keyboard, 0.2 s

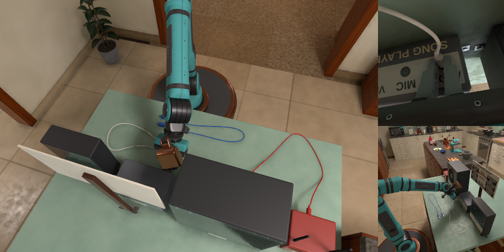R -113 820 310, -21 77 -61, 95 0 -32, 10. Camera 881, -4 86 51, 100 4 0

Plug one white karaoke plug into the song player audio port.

> w1 z14
